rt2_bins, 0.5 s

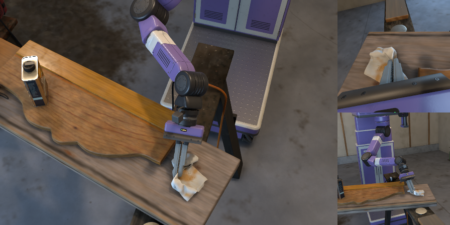R 1013 26 816, 74 8 -67, 11 -99 0, 3. Camera 1563 176 1959, -54 -17 -83, -30 95 0

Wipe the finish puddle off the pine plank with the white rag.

0 146 140 129 128 128 128 243
